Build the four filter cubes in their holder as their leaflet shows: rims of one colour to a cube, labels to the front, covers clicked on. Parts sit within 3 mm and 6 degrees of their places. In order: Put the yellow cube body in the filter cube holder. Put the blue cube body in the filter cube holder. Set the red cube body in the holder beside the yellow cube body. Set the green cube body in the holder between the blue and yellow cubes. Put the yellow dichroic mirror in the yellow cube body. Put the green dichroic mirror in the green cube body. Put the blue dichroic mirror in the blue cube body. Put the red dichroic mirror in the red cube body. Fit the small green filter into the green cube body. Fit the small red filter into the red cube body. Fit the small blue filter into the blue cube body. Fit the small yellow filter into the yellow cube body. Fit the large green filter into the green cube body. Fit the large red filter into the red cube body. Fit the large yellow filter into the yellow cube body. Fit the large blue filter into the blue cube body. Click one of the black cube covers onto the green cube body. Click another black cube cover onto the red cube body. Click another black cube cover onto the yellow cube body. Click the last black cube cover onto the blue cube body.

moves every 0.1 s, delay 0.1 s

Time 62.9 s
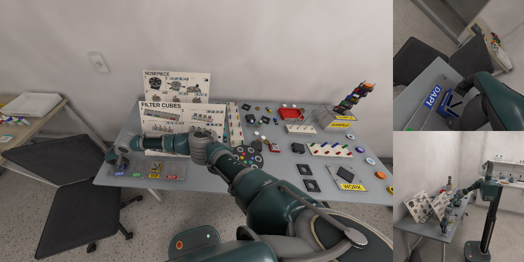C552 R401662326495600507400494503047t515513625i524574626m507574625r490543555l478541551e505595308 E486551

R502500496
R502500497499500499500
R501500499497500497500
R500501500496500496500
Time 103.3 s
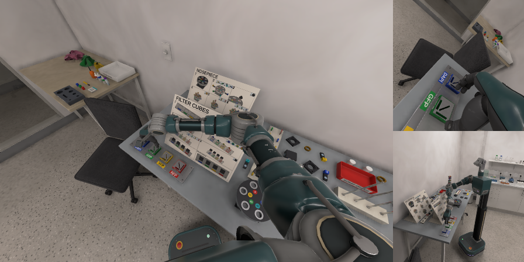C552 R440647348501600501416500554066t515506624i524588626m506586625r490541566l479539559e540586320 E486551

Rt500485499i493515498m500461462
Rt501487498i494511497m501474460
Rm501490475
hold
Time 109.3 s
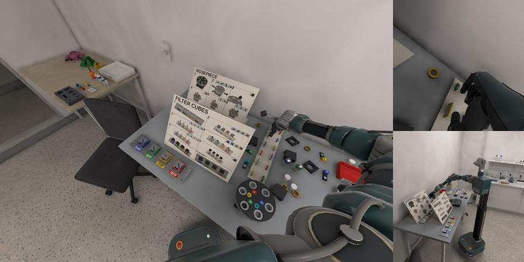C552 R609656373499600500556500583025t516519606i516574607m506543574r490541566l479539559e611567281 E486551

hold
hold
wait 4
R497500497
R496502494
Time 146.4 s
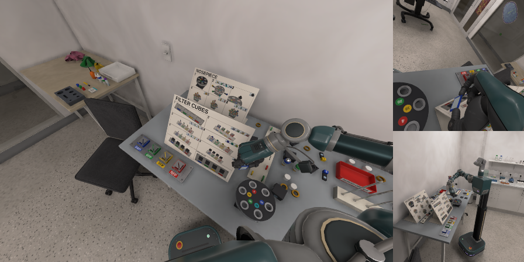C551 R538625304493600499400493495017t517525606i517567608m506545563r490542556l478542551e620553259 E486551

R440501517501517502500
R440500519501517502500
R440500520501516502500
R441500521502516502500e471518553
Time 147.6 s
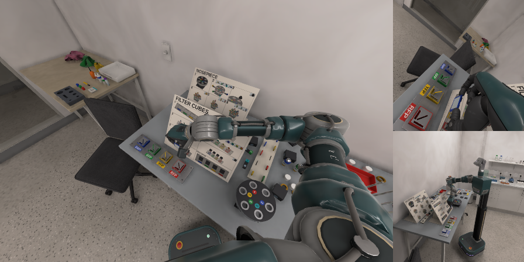C552 R473624331490599506419488558017t517525606i517567608m506545563r490542556l478542551e577578313 E486551

R445501527502516501500e439515521
R445501527502516501500e437512517
R445501527502516501500
R446500528502517501500
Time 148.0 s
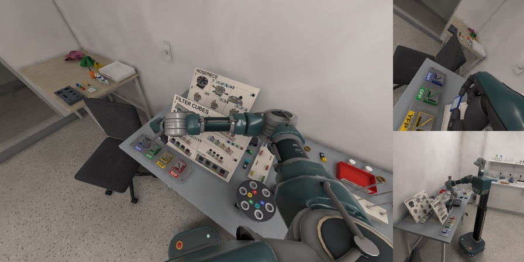C552 R452625342490599510434486574016t517525606i517567608m506545563r490542556l478542551e553582320 E486551

R447505527502517500500
R449512526502516500500
R454525523502516500500e439510492
R462538519503516500500e444514486
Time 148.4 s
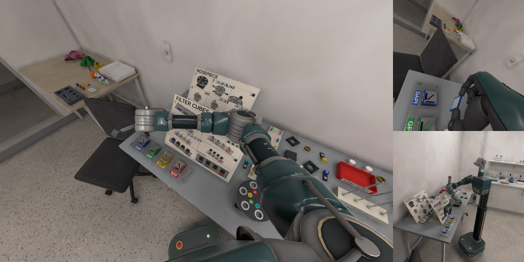C552 R432627354492599513452485586016t517525606i517567608m506545563r490542556l478542551e528585319 E486551

R471548513503516500500e451519481
R481553507503515500500e459523478
R489549503502513500500e467521479
R495542500502511500500e475518481
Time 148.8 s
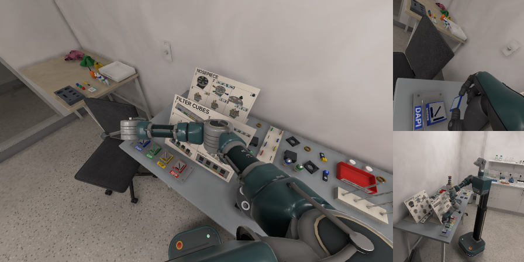C552 R423646360495598517472483594017t517525606i517567608m506545563r490542556l478542551e512593312 E486551

R497528499502507500500
R499514498
hold
R501500498500500500500
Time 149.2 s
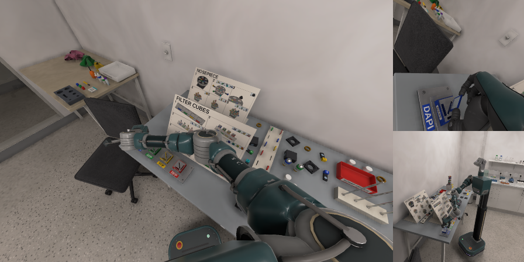C552 R422655360496598519480481596017t517525606i517567608m506545563r490542556l478542551e508596309 E486551

hold
R500500499
R501503501498499502500
R502505502497498503500
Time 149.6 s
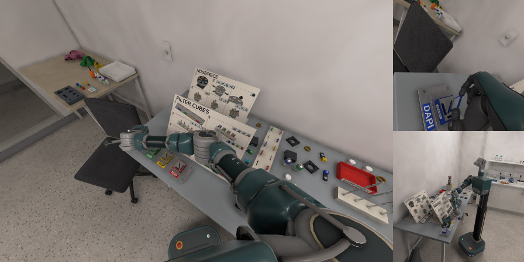C552 R422655360496598518480481596017t517525606i517567608m506545563r490542556l478541551e509596309 E486551

R503506502
R501505500499499501500
R499504499
R499503499
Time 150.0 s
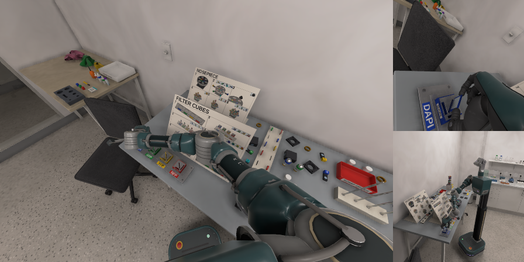C552 R422658361493599515478484596016t517525606i517567608m506545563r490542556l478542551e510597309 E486551

R500503499
R501503499
hold
hold
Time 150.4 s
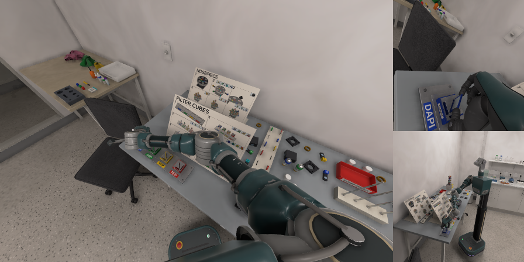C552 R422658361493599515478483596016t517525606i517568608m506545563r490542556l478542551e510597309 E486551

hold
R501500498
R501499499
R500497499
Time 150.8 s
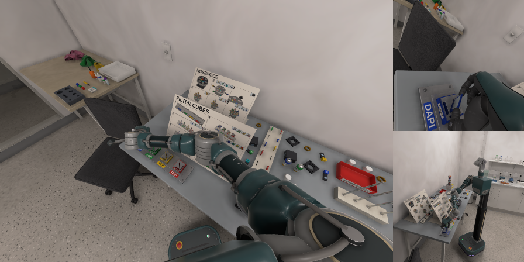C552 R422658361493599515478484596016t517525606i517567608m506545563r490542556l478542551e510597308 E486551

R500494499
R500494499
R500495499
hold
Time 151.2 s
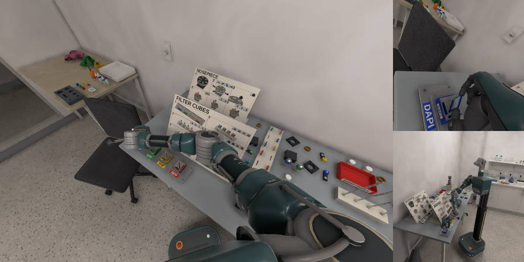C552 R422657361493599515479484596016t517525606i517567608m506545563r490542556l478542551e510597309 E486551

hold
R500499499
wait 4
R501500499
hold
hold
hold
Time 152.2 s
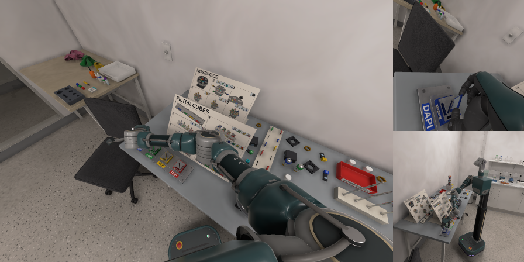C552 R422656361493599515478484596016t517525606i517567608m506545563r490542556l478542551e510597309 E486551

R500500498500500501500
R499501498501501502500
R499503498
R499504499
R500504499
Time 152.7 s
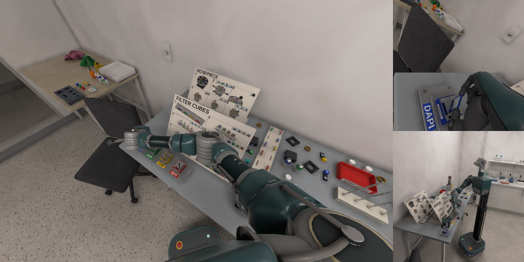C552 R422657361492598516480483596016t517525606i517567608m506545563r490542556l478542551e510598308 E486551

R500503499
hold
R500501499
hold
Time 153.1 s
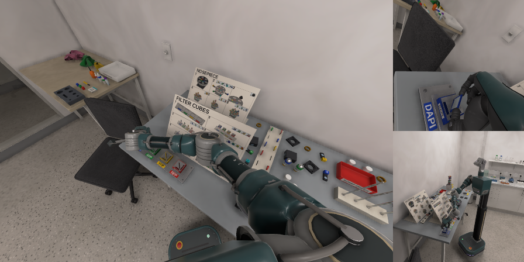C552 R422658361492598516480482596016t517525606i517567608m506545563r490542556l478542551e510598308 E486551

hold
hold
R501500497
R501500496499500500500
R501501497496500499500
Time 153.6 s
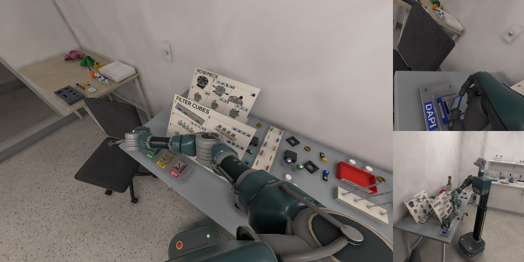C552 R422659360492598516480483596016t517525606i517567608m506545563r490542556l478542551e511598308 E486551

R500501499493500498500
R499502500490499498500
R499503500489499498500e490491501
R499504501491500498500t499504499r500501499
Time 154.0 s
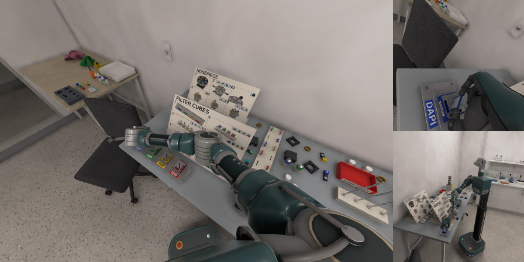C552 R422660360494600504479495598016t517525606i517568608m506545563r490542556l478542551e508596308 E486551

R499504501493500498500e489490500
R499503500496500499500e492492501
R500502500e496493502
hold
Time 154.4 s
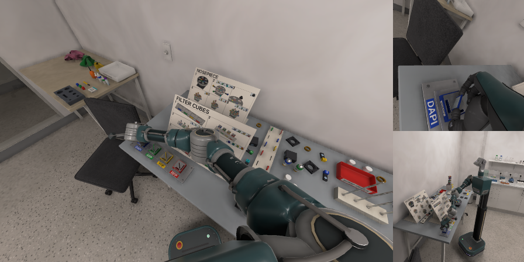C552 R422661361496600497479502598017t517525607i517567608m506545563r490543556l478542551e506593309 E486551

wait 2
Rt500503499i501496499
Rt500501500i500499500
Rt500499500i500501500
Rt500498500i500502500
Rt500497500i500502500
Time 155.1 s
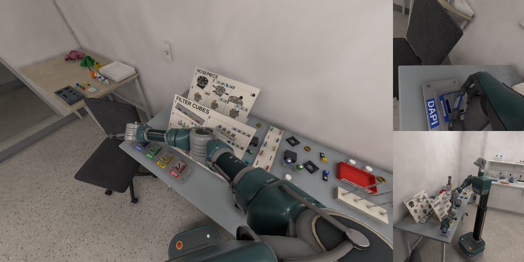C552 R422661361495600498479501598018t517524607i517569608m506545563r490543556l478542551e505593309 E486551

Rt499497500i499502500
Rt499495499i499505499m500499504r500499504l500499502
Rt500497499m500498507r500499503l501498505
Rm500498507r500498506l500499504
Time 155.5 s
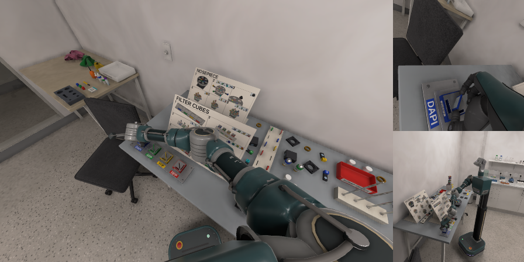C552 R422661361495600498479501598025t516519607i516573608m506544565r490542558l478541552e505593309 E486551

Rm500500506r500499504
R500494499m500500504l500500502
R500486499m500500503r500500502
R500472499500501500500m500500502r500500502
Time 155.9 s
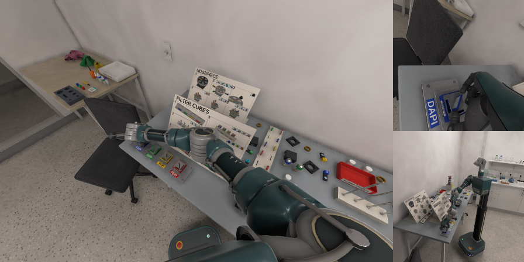C552 R422660361496600498479501598026t516519606i516575607m506543573r490541562l478540556e506592310 E486551

R501459499500502500500r500500502l500500502
R501448499500503500500r500500502e506474515
R502443499500504500500r500500502e504464518
R503440500500504499500l501500501e503462516
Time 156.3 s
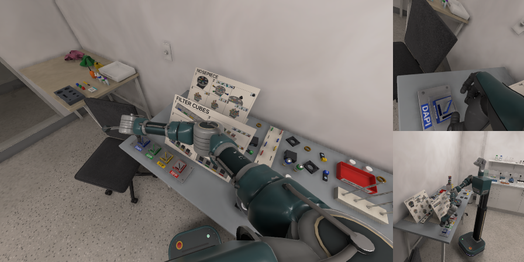C552 R422644361495600498482501598026t516519606i516575607m506543574r490541565l478540559e509583315 E486551

R504439500500504499500e504462513
R506438500500505500500l501499501e504461512
R509439500500505500500e507463510
R512440499499504499500e507467508
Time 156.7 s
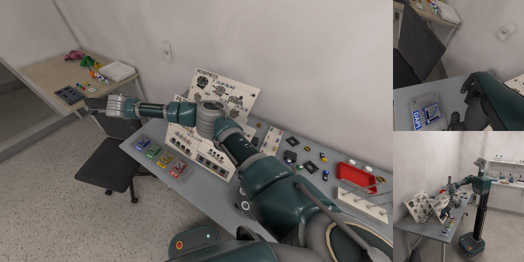C552 R424620361495600499488501599026t516519606i516575607m506543574r490541566l479539560e512568320 E486551

R516441500499504499500e509469507
R522444501500504499500
R530449502500505499500
R540460503500505499500
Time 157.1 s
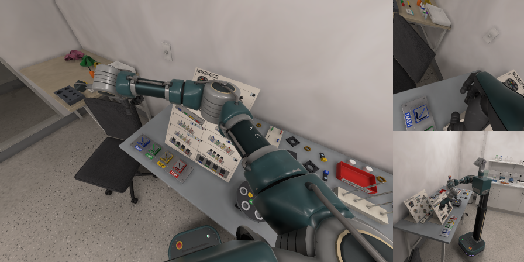C552 R432597362496600499494501600026t516519606i516575607m506543574r490541566l479539560e518557323 E486551

R550475503500504500500
R557488504500504500500e551497507
R560496505499505500500e553499503
R560499505499505499500
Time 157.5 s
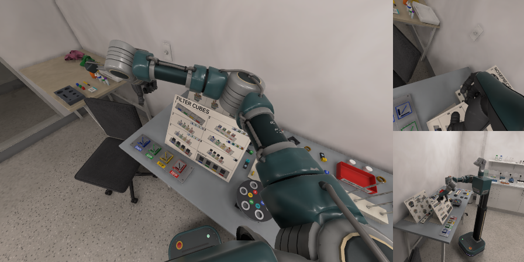C552 R452587364496600499500501600026t516519606i516575607m506543574r490541566l479539560e537554326 E486551

R560499504500504499500
R559500503500504499500
R560500504500504499500
R560500504500504499500e550500487
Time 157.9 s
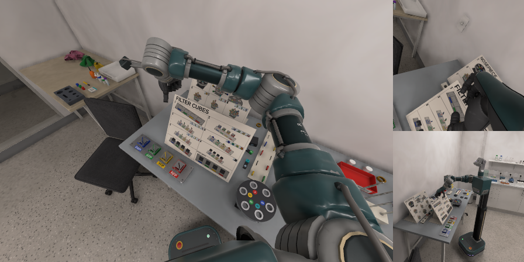C552 R476587366496600499506501600026t516519606i516575607m506543574r490541566l479539560e558557323 E486551

R560500504500505499500
R559499504500505499500
R559499504499504499500
R559499504500504500500
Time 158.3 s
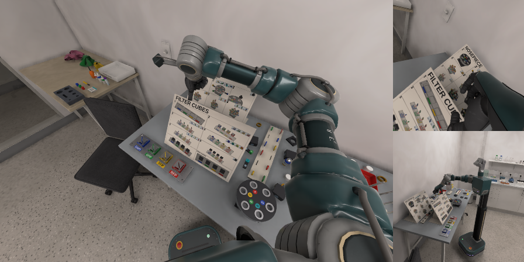C552 R500587368497600500513501599026t516519606i516575607m506543574r490541566l479539560e577556316 E486551

R560500504500505500500e543498473
R560500504500505499500e539501472
R560499504500504499500
R559500503500504499500
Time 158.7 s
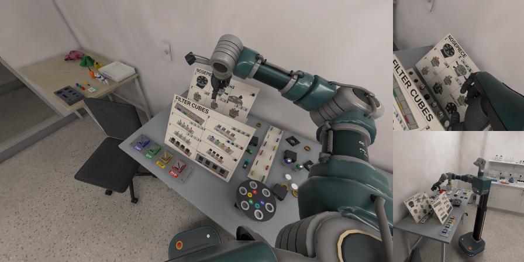C552 R524587370497600500519501598026t516519606i516575607m506543574r490541566l479539560e593558305 E486551

R560499504500505500500
R560499504500505500500
R560499504500504499500
R559500503500504499500
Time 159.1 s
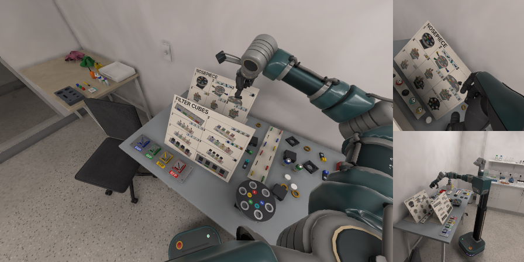C552 R548588372497600500525501597026t516519606i516575607m506543574r490541566l479539560e604558293 E486551

R559499504500505499500
R560499504500505499500
R560499503500504500500
R560499503501504500500
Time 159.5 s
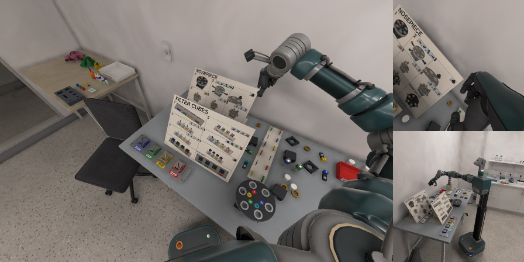C552 R572588374498600499531501595026t516519606i516575607m506543574r490541566l479539560e611556282 E486551

R560499503501505499500
R559500503500505499500
R559499504500504499500
R558504503500504500500
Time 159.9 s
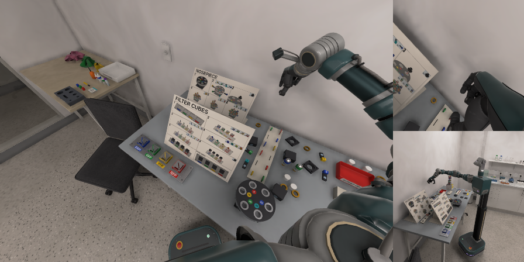C552 R596588376498600500536501593026t516519606i516575607m506543574r490541566l479539560e614555276 E486551

R556512503500505499500
R549525502500505499500
R540538502501505499500
R529550500501504499500
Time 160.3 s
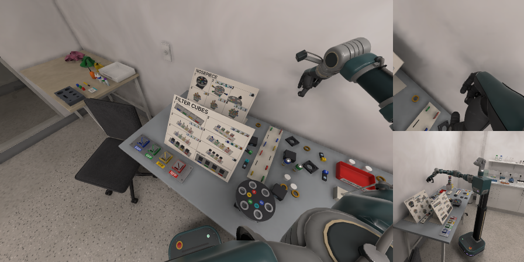C552 R618594378499600499542501591026t516519606i516575607m506543574r490541566l479539560e615556274 E486551

R521555500501504499500
R514558499500504499500
R510559499500505499500e497507509
R507559499500505499500e494509512
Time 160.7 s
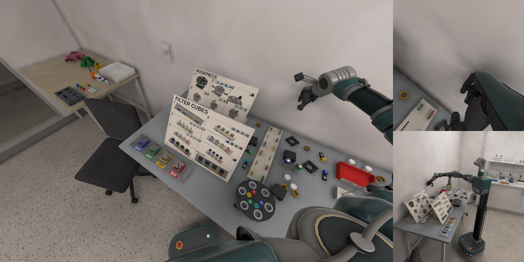C552 R626617379499600499547501588026t516519606i516575607m506543574r490541566l479539560e614559275 E486551

R505557499501505499500e492514514
R503559498500504500500e490519516
R502559497500504500500
R501551498501504499500
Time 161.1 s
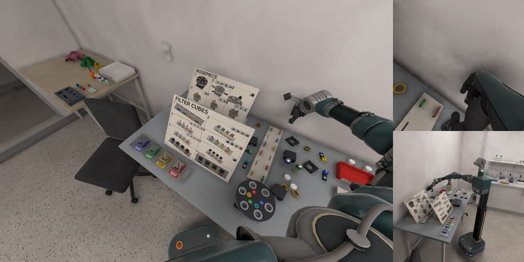C552 R629641379499600499553501585026t516519606i516575607m506543574r490541566l479539560e611565281 E486551

R499542498501503499500
R499527498
R498512498
hold
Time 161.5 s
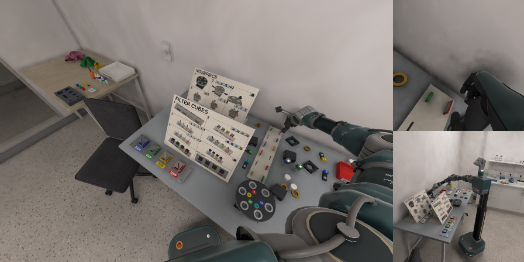C552 R629656378500600500556500583026t516519606i516575607m506543574r490541566l479539560e608570284 E486551

R499498498500501500500
hold
hold
hold
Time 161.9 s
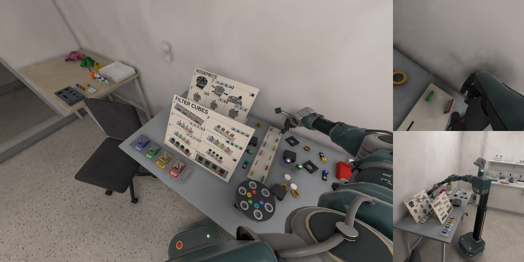C552 R629656379500600500556500583026t516519606i516575607m506543574r490541566l479539560e608570284 E486551

hold
R498498498
R497498498
hold
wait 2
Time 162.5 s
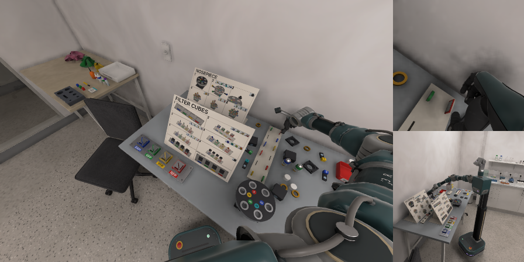C552 R629656379500600500556500583026t516519606i516575607m506543574r490541566l479539560e608570284 E486551

R499505498501499501500
R499512497
R499517497
R498516498500500501500
R498513498
